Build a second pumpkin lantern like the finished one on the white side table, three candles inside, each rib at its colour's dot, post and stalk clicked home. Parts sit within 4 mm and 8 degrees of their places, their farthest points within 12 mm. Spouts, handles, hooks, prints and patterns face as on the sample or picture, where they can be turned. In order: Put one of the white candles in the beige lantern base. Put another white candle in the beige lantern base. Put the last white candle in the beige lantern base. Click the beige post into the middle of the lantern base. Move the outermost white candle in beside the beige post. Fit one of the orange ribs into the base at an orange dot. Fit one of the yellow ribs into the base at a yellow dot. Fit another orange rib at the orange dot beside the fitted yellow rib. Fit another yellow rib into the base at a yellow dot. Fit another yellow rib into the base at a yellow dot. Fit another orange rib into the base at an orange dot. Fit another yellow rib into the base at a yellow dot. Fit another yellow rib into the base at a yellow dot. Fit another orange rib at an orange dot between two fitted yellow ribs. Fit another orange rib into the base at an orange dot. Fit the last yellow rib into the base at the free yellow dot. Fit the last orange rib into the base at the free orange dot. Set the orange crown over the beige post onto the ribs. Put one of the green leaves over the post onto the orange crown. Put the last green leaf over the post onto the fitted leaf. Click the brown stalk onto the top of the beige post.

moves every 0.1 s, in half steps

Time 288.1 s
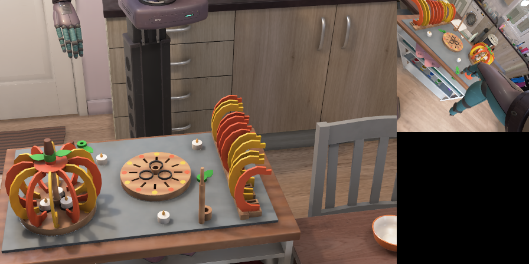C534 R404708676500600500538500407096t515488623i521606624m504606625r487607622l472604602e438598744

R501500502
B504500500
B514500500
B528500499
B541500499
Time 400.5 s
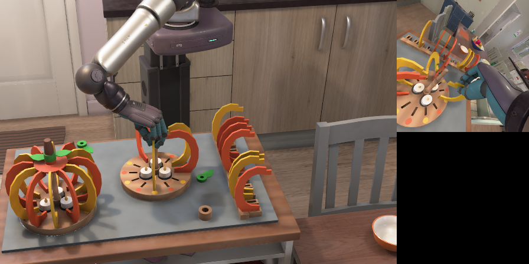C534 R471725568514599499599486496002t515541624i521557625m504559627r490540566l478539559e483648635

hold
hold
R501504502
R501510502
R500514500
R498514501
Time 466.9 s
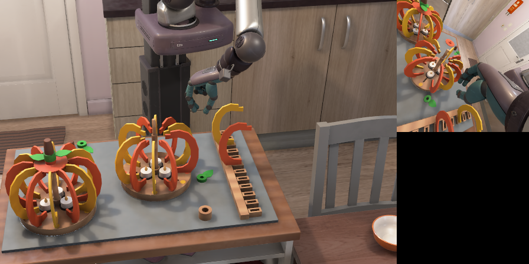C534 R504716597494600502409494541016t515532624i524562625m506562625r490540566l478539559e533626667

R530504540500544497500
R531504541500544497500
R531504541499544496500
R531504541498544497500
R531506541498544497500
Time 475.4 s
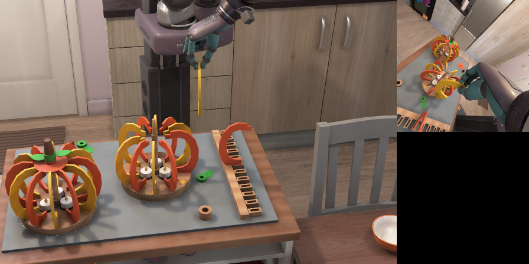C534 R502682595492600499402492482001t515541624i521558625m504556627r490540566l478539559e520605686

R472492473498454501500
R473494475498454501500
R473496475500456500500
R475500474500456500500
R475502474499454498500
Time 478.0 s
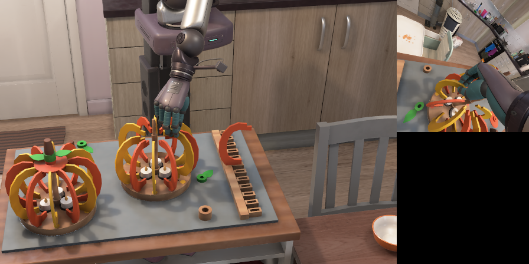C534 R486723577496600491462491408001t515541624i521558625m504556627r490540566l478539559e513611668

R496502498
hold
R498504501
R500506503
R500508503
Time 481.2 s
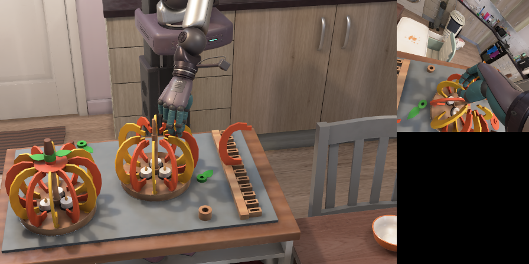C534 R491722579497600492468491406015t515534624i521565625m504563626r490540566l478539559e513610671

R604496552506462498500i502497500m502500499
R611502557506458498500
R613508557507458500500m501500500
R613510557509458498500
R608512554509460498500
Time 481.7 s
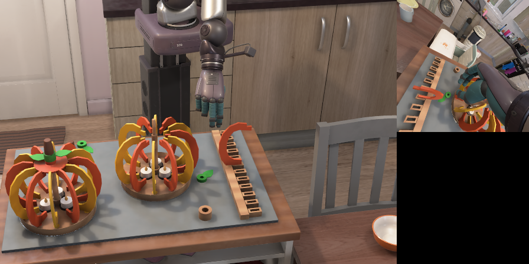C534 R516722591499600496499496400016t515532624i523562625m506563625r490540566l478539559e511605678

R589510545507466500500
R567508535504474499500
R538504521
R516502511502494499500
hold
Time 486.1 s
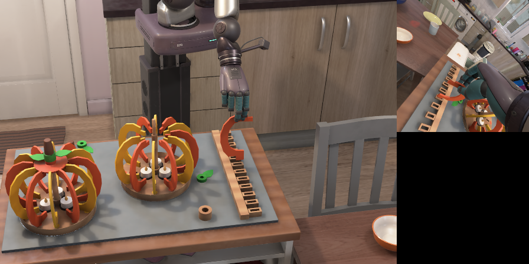C534 R530721598502600491516491402002t516542624i522558625m504558627r490540566l478539559e519605685

R470406497
R454390495498502501500
R434384489
R423388488498504501500e386468548
R409398486498504501500e407478550
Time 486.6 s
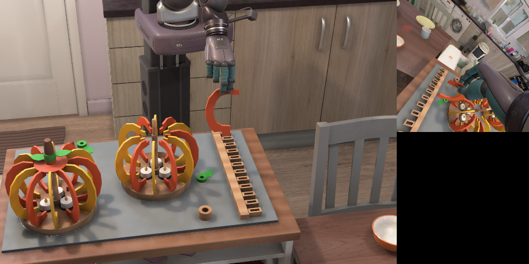C534 R517697596501599490514490402002t516542624i522558625m504558627r490540566l478539559e493594694

R402406486498504501500e431484547
R395418484498504501500e446490541
R388424482498506501500
R383436481500506503500
R378444482500506503500
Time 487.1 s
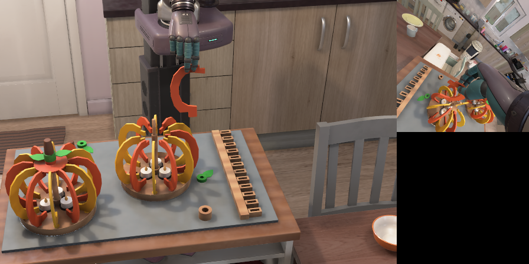C534 R493680592499599489511489401002t516542624i522558625m504558627r490540566l478539559e481592703

R373456481498506501500
R370468481498506501500
R370488481497506502500
R373510481498506504500
R387544483498506501500
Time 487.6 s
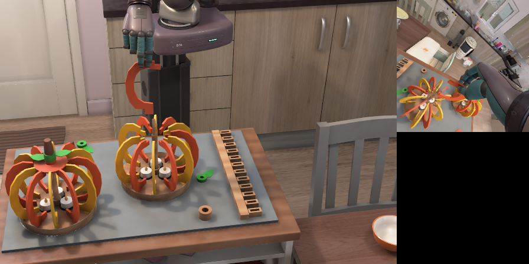C534 R465676587497599488506488401002t516542624i522558625m504558627r490540566l478539559e475593701

R406576486498506501500
R441606492
R470622497
R491630502
R497630502
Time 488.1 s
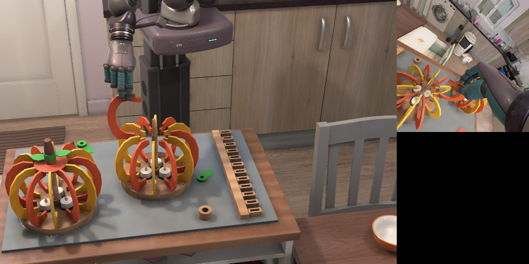C534 R454702585497599487504487401002t516542624i522558625m504558627r490540566l478539559e462598689

R500624503
R500610503
R502580503
R502548503
R502522503
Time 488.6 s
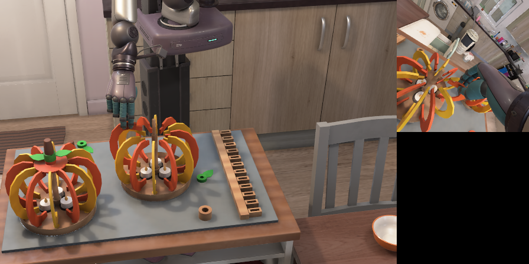C534 R454721585497599487504487401002t516542624i522558625m504558627r490540566l478539559e448608679

R501510504
R500502503
hold
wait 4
R502498503
hold
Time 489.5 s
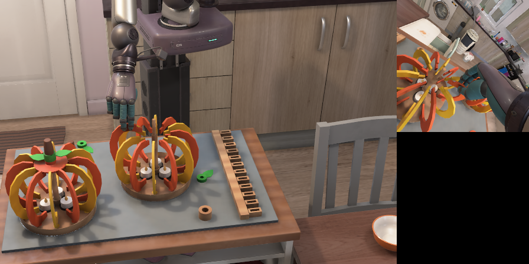C534 R454722585497599487504487401002t516542624i522558625m504558627r490540566l478539559e447609678

hold
hold
R502500503
R502504503
R502508503
R501508502
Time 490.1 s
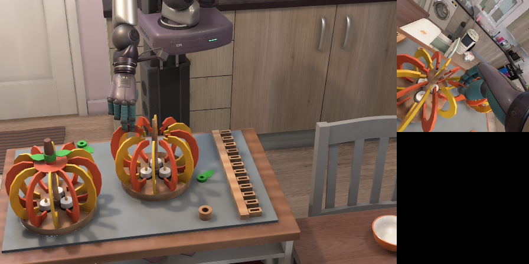C534 R455723585497599487504487401002t516542624i522558625m504558627r490540566l478539559e446610678

R501510502
R501508502
R501506502
hold
hold
R500498503
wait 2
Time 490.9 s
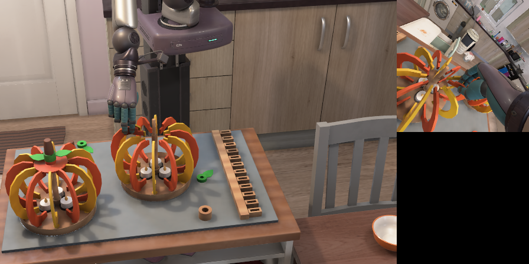C534 R455725585497599487504487401002t516542624i522558625m504558627r490540566l478539559e445611677

R500504503
R500510503
R500516503
R500516503
hold
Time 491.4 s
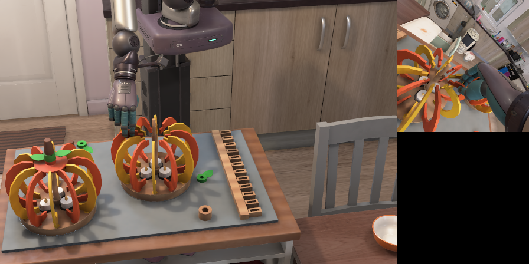C534 R455728585497599487504487401002t516542624i522558625m504558627r490540566l478539559e444613676

hold
hold
Rt499501499i500496499m500497499
R500492503t500501500i500499500m500499500
R501470504t500499500i500501500m500501500
R502446506500504500500t500498500i500504500m500504500
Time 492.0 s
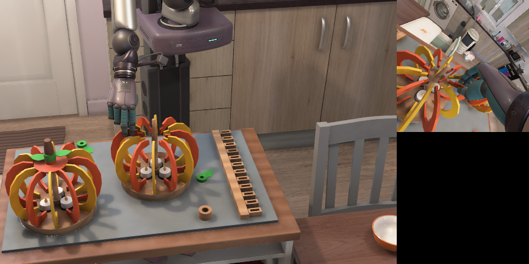C534 R455725585497599487504487401005t516540624i522559625m504559628r490540566l478539559e444612676

R507442512503518498500t500496500i500506500m499506500
R510452520504532495500t500492500i500507500m501505499
R512470523504540492500i501502500m502502498
R509482526504544492500i501498500
R508494527504544492500i501497500m501499499
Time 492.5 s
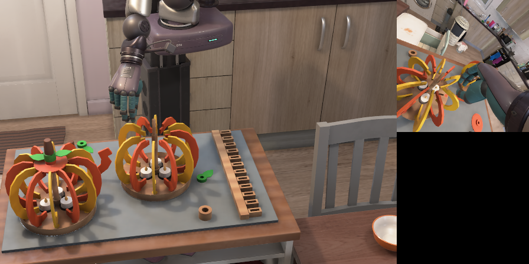C534 R457718589499600491477491403017t515532624i523563625m506563626r490540566l478539559e465602678

R509500528504544492500
R509504528502544493500m501499500
R509508528502546493500
R508510527501546492500
R509510526501544492500
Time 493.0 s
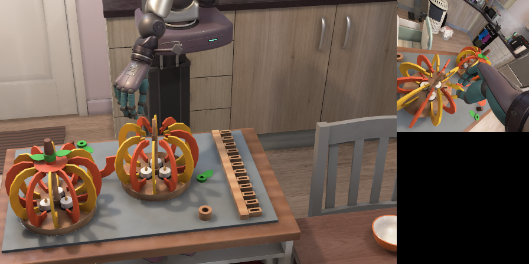C534 R459719595504600492445495417016t516532624i523562625m507563626r490540566l478539559e494602675

R508512527500544493500
R508512527500544493500
R508512527498544494500
R508512524498542494500
R507512522498534494500
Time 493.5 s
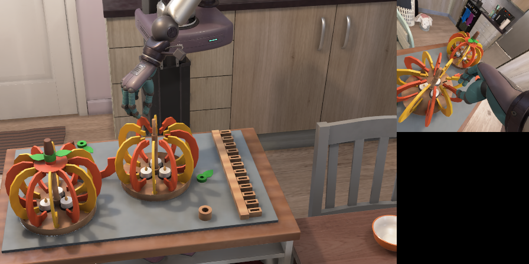C534 R462723601506599490420499440016t515532624i523562625m507562626r490540566l478539559e527616673

R503510518498526494500
R498506511498516497500
hold
hold
hold
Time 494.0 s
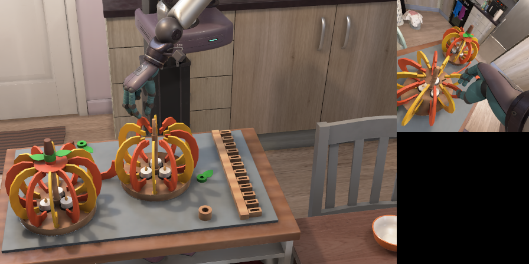C534 R462724602507599488415500448016t515532624i523562625m507562626r490540566l478539559e535623673

R498498501
hold
hold
hold
hold
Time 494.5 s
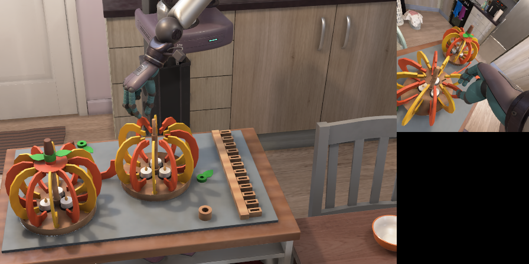C534 R462723602507599488415500448016t515532624i523562625m507562626r490540566l478539559e535623673

hold
hold
hold
R498508501
R497516502
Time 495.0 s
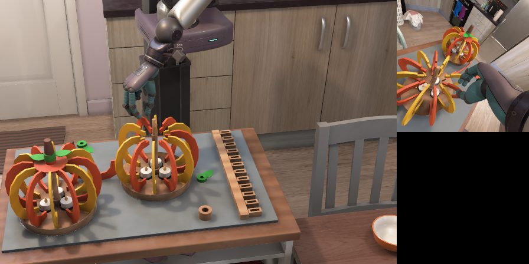C534 R462724602507599488415500448016t515532624i523562625m507562626r490540566l478539559e535623673

R497522502
R497520502
R498516501
R498512501
R498508501
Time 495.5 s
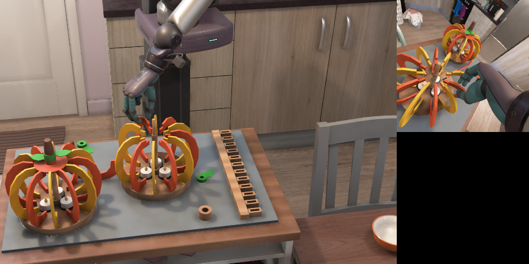C534 R462728602507599488415500448016t515532624i523562625m507562626r490540566l478539559e533622670

hold
hold
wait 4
R496500501
hold
hold
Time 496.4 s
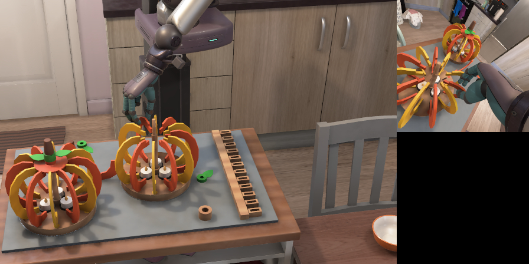C534 R462729602507599488415500448016t515532624i523562625m507562626r490540566l478539559e532622670

hold
Rt499503500i499498500m499497500
Rt500505500i498496499
hold
Rt501506500i499496499m499497500
Rt501506499i500496499
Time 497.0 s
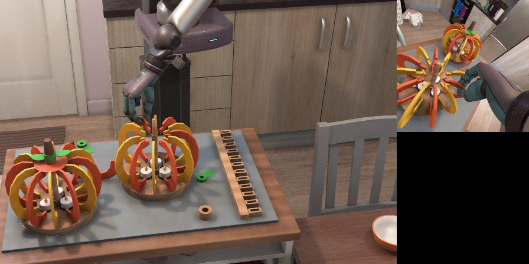C534 R462729602507599488415500448006t516538624i521558624m505559626r490540566l478539559e532622670

Rt501506499m499497500
Rt501507498i500496499m499497500
Rt501509497
Rt500510497i499496499m499497500
Rt500510497m499496499
